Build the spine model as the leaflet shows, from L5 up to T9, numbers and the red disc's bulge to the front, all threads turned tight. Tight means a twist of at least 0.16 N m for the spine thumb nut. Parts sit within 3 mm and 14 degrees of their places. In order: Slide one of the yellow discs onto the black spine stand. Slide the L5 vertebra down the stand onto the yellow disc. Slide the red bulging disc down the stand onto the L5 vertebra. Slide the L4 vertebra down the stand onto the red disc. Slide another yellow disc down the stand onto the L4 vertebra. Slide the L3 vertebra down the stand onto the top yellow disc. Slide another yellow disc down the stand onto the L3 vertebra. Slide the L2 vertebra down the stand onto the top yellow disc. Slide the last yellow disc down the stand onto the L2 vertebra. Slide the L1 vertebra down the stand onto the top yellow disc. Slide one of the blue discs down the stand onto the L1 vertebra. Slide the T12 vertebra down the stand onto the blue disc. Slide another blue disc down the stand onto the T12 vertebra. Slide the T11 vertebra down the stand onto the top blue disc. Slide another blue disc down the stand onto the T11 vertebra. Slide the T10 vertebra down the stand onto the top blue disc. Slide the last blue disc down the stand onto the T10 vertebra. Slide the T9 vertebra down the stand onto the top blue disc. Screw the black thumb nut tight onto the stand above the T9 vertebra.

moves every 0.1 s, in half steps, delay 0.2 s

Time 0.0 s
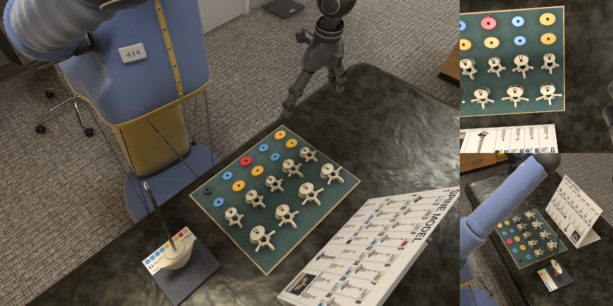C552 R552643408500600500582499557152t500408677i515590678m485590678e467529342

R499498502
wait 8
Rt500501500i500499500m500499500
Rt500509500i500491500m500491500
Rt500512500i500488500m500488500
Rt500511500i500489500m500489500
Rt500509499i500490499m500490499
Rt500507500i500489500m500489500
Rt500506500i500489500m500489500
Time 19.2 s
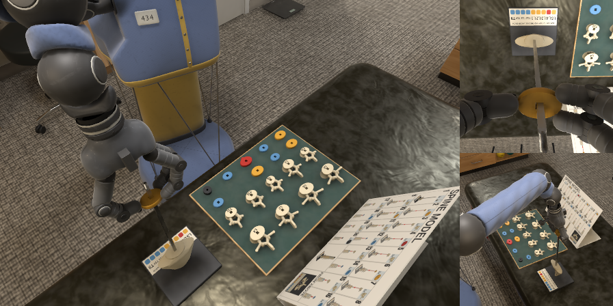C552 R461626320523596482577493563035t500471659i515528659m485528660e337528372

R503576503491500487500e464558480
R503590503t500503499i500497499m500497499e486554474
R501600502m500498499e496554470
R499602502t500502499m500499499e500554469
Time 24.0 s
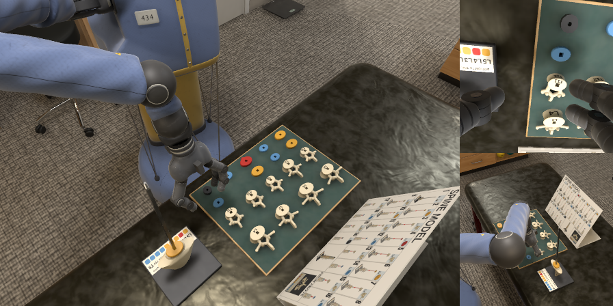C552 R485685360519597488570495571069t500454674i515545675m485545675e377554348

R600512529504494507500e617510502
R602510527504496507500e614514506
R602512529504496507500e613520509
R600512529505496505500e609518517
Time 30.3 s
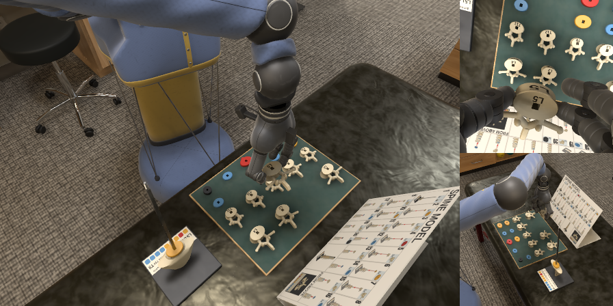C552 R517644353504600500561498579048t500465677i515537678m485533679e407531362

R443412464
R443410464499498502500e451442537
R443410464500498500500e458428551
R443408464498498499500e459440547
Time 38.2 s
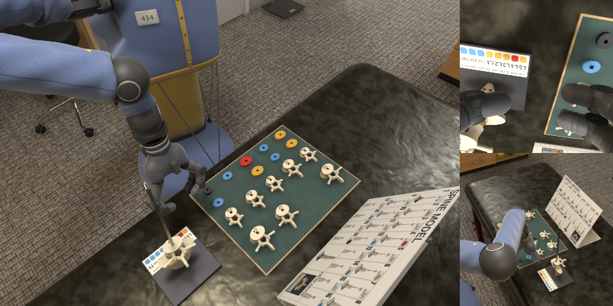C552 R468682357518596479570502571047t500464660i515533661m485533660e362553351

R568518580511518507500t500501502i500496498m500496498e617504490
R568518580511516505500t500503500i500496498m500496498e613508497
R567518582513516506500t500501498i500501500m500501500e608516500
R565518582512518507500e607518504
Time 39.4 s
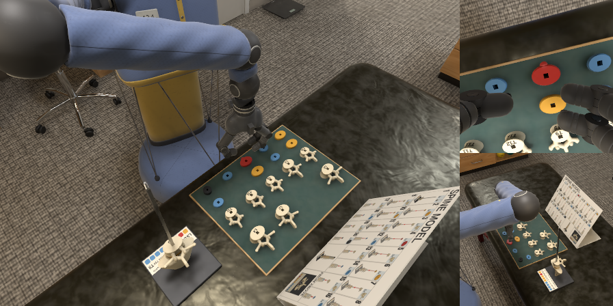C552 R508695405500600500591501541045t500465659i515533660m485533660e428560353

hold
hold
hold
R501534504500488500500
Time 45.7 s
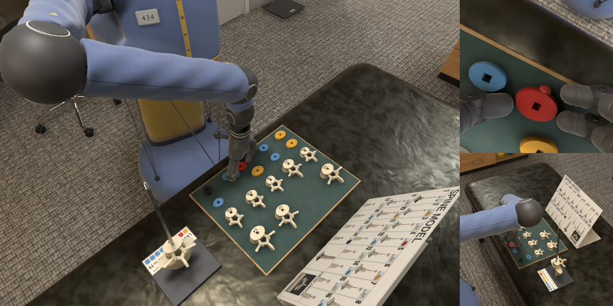C552 R504715401500600500540500591044t500466658i515532659m485532659e429570350

R499500502t500499500m500502500
Rt500500499i500501500m500501500
R501498502t500502499i500500499m500498499
R501488502t500505498i500499498m500495498
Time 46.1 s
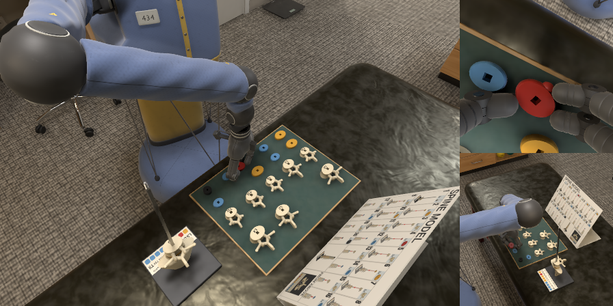C552 R504715401500600500541500591034t500470659i515524660m485527660e428570350

R501472502i500497499m500496499
R499448502t500504499i500496499m500496499
R500436500t500503500m500498500e481454507
R501456502t500503499m500497500
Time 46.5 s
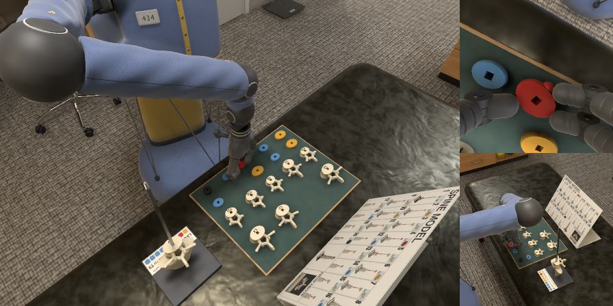C552 R504711401500600500540500591031t500471658i515525659m485525659e427566351

Rm500498500
hold
hold
R490464483500498500500
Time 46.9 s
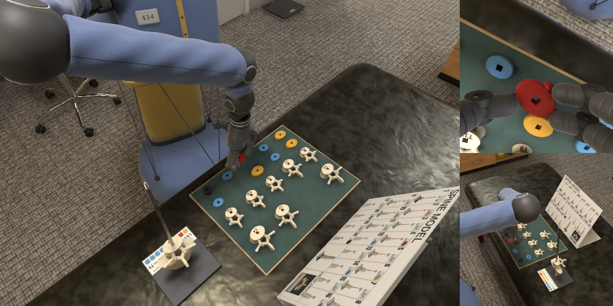C552 R504704401500600500540500591031t500471659i515524660m485524660e426562352

R481430464500494500500
R475410454500494500500e428438506
R476408452500494500500t500504499m500497499e429436510
R478406451499492502500t500504498e429438512
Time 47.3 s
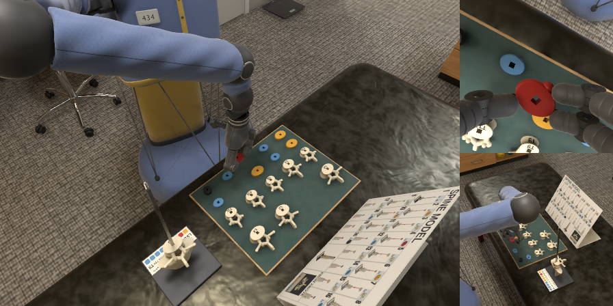C552 R501695396501600500538500593031t500471658i515524660m485524660e415553352

R476406450499492502500i500496499e430442514
R476406452499494502500t500506498i500495499m500495499e431446517
R476404450499494502500e433448517
R476406450499492502500e437450520
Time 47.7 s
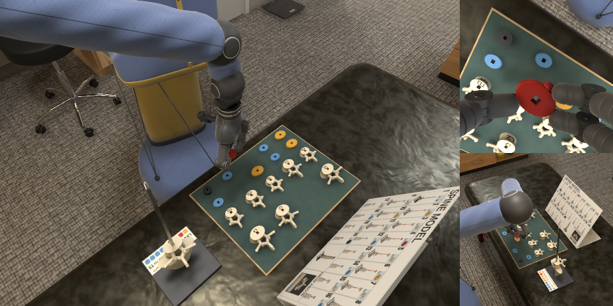C552 R495675385501600500533500595030t500471658i515524660m485524660e399539356

R476406452499492502500e440452523
R476406452499494502500e443454526
R476406452499494502500e449456528
R476406450499492502500e453458529
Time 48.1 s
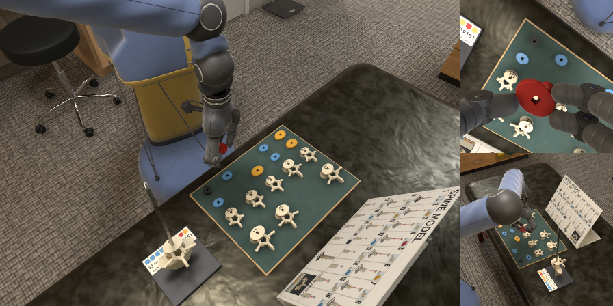C552 R489654374501600500527500596030t500471659i515524660m485524660e386528361

R476406450499492502500e459460528
R476406452499494502500e463462530
R476406452499494502500e468462533
R476408452499492502500e475462533
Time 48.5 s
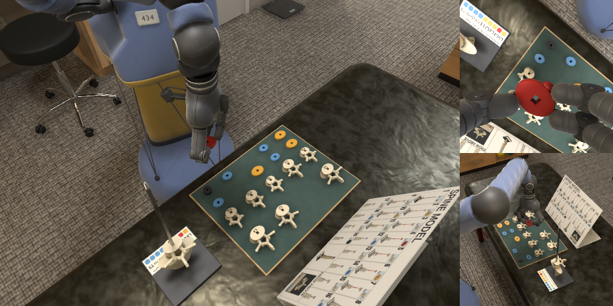C552 R484634362501600500522500598030t500471659i515524660m485524660e375519368

R476408450499492502500e480458536
R470416442499494502500e489444551
R466426433499494502500e493448550
R460440423498496501500e492472529
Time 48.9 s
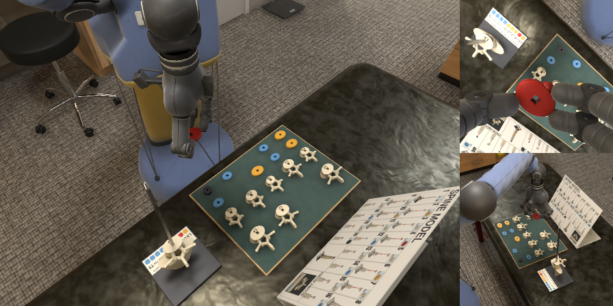C552 R478614351501600501517499599030t500471659i515524660m485524660e370509377

R457460414498498501500e493492511
R455482412e497502497
R458498416e499510489
R471518445e498516485
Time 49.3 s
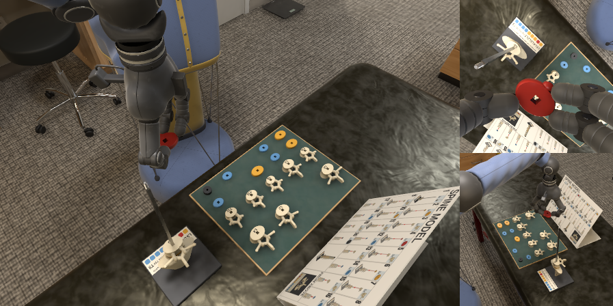C552 R469603333501600501514499599030t500471659i515524660m485524660e368505381

R486532474e496520482
R496522493
R500506500t500504498i500497499m500497498
R501498504
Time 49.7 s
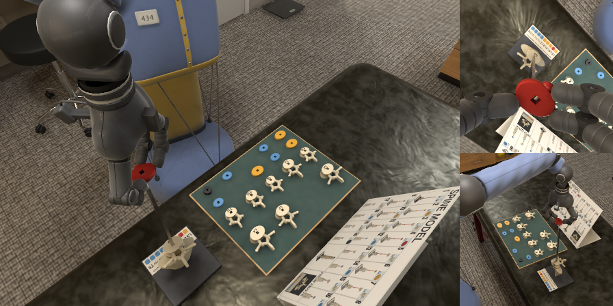C552 R463608322500600501514499599030t500471659i515524660m485524660e368508379

hold
hold
R501506502
R501514502
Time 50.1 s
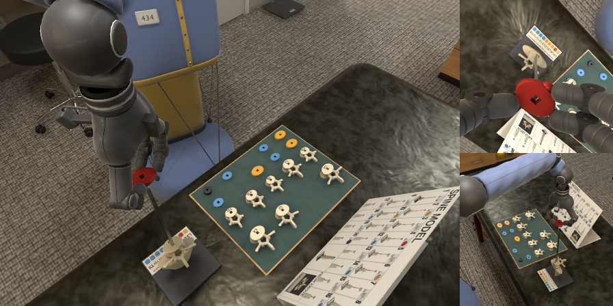C552 R463608322500600500514500599030t500471659i515524660m485524660e368508379

R501518502
R501520502
R501526502
R501528502501498498500
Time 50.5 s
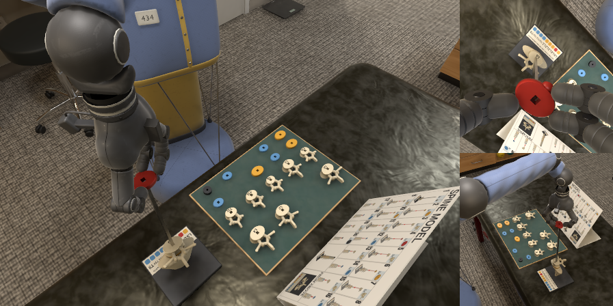C552 R463611322500600500514500599030t500471659i515524660m485524660e367510377

R501528504500498492500
R501530504501500482500
R499530504503502472500t500505498e410558474
R497530503505500466500e391570475
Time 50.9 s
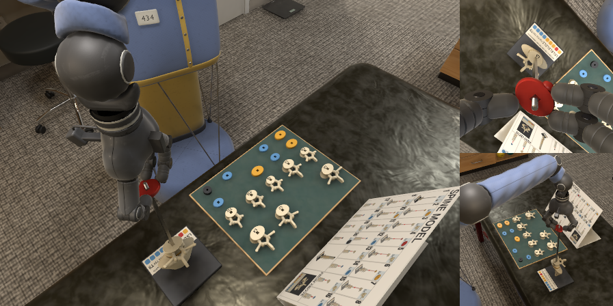C552 R463618322504600500513499599030t500471659i515524660m485523659e360516373

R499528504504500462500t500506498i500496499m500497499e384582477
R499532504504500460500
R499536502503500464500t500506498i500495499
R499544504504500468500
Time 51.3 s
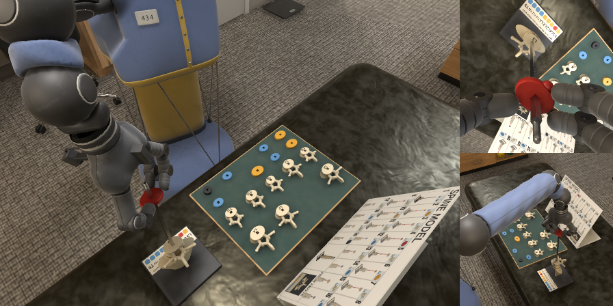C552 R464625322528596503512493599028t500472659i515524660m485521659e338531369

R503564505503500480500
R501586504t500506497m500498500e478558480
R503598505e494548478
R501600504e496550476
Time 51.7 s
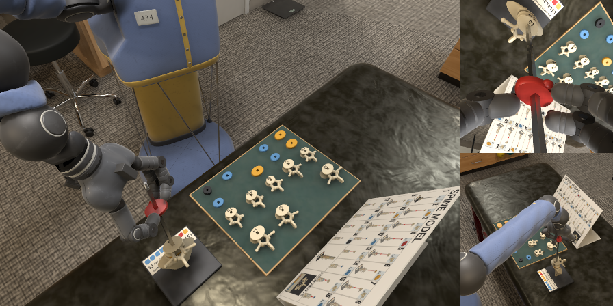C552 R464637321545589505510489599027t500472659i515523661m485520658e327546365

R497598503e500552477
R497598503t500505499m500501501e502550478
R499594504t500504499e504548478
R499584504i500496498e503546480
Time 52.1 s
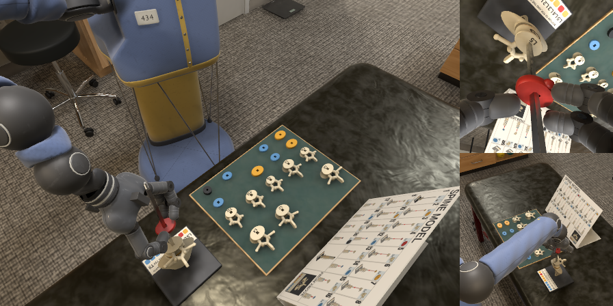C552 R464659321545589506510489599026t500473659i515524661m485518658e328555361

R499562504t500503498m500501500e498548483
R498538506m500502500e491552485
R500516506t500502498i500498499e490538491
R501504504e495518497
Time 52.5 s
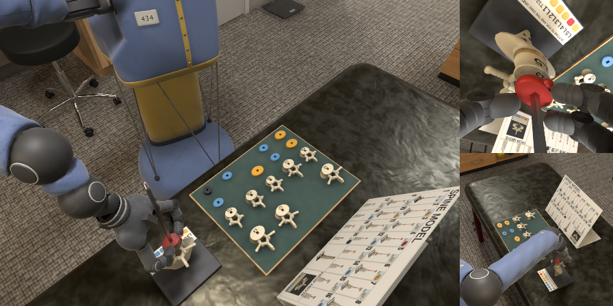C552 R464675321545589506510489599027t500472659i515523661m485519659e328565357

Rt500504498i500497499e499510498
Rt500506498i500496499m500498500
Rt500507498
Rt500505498i500497499
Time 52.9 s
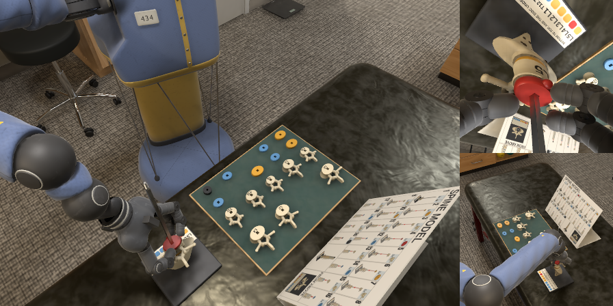C552 R464676321545589505511489599028t500471659i515523660m485521659e328567356

Rt500501500i500499500m500501500
Rt500499500i500501500m500503500
Rt500497500i500502500m500504500
Rt500496500i500504500m500505500
Rt500495500i500505500m500505500
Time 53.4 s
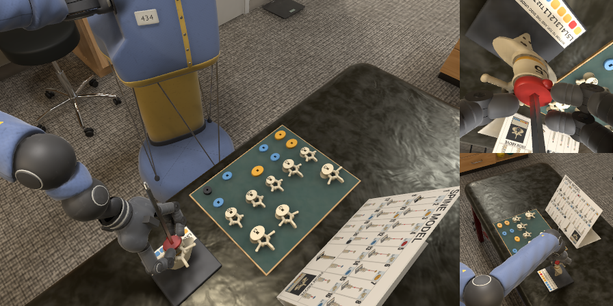C552 R464676322545589505511489599029t500471659i515524661m485521659e328567356

Rt500490503i500512503m500514504
Rt500488511i500515513m500516514
Rt500489514i500512512m500514513
hold
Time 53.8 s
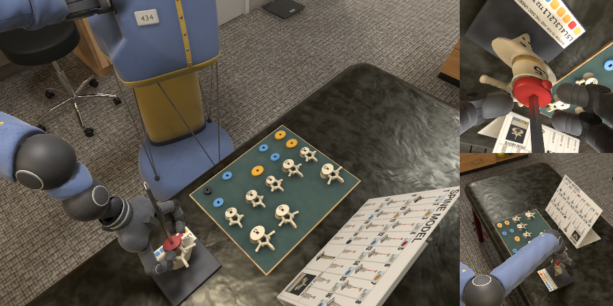C552 R464677322545589505511489599051t500461662i515535665m485533664e328567356

Rt500495506i500505504m500505504
Rt500494503m500504503
Rt500493501i500503502
Rt500494499
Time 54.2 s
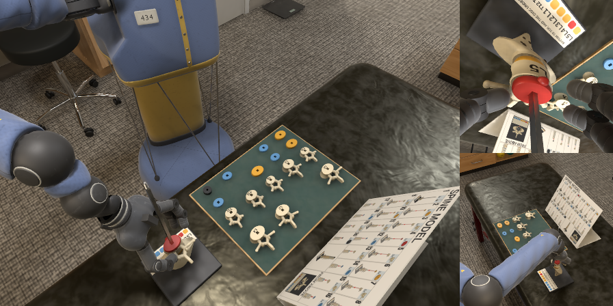C552 R464675322545589504511489599059t500462672i515544674m485543674e327566357

R502506501
Rt500491501
R497502503t500490502
R478496521t500488503
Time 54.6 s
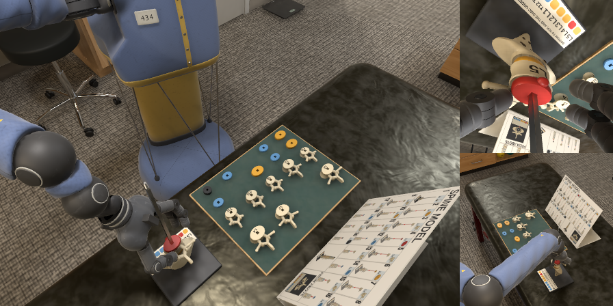C552 R464676322545589505511489599059t500463669i515545675m485545675e327566357

R456490542t500488503e448504525
R444484562t500495503e435502534
R451482576501502502500t500500502e442500532
R497490580502508509500t500504502e501488504
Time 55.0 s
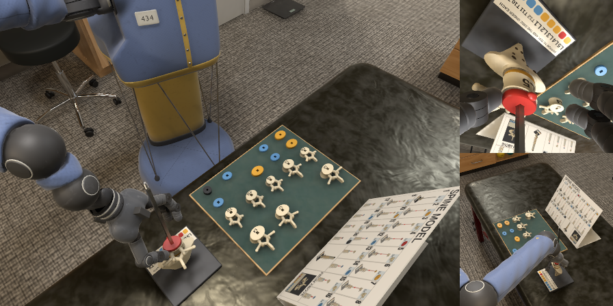C552 R456675329545589505511489599074t500448672i515545675m485545675e318567362

R548500575504514518500t500503501e569468473
R576508572505514522500e611458457
R581510567503514519500t500502500e621466458
R585512556501516519500e627502451
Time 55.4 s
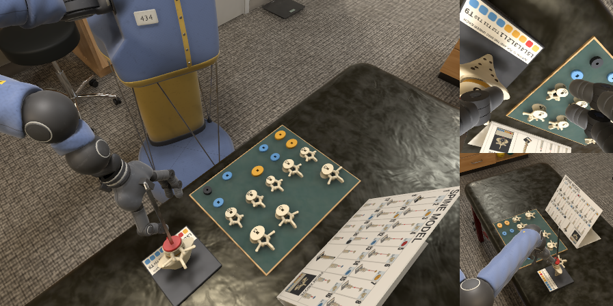C552 R462675345536593503521489597070t500453674i515545675m485545675e328560358

R589520538503516521500e633540442
R591528514503516519500e645538452
R595532492501516519500e649514467
R594532480502516517500e646502481
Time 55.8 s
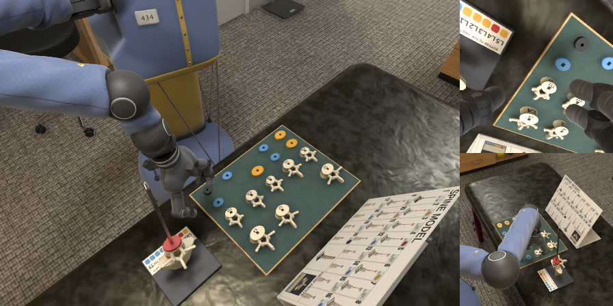C552 R480680353523597501534491594068t500454674i515545675m485545675e358563348

R590534472502514517500e642510488
R588534465500514516500e638518493
R585534467500514516500e632520500
R574528472499512512500e614518506
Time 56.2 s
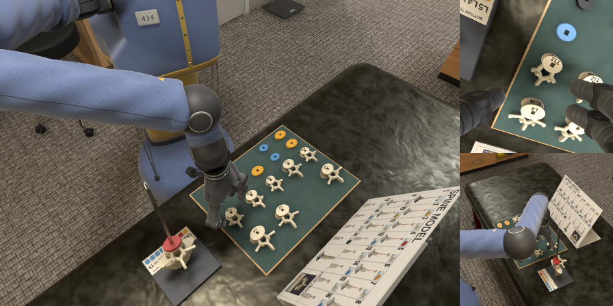C552 R500688347510600502545494589068t500454674i515545675m485545675e390565345

R557522480497508510500
R530510489498504506500
hold
hold
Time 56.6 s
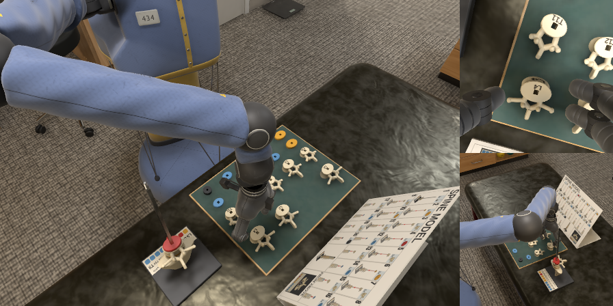C552 R512693342501600502552497586068t500454674i515545675m485545675e409568346

hold
R506526500
R509552498
R507560498
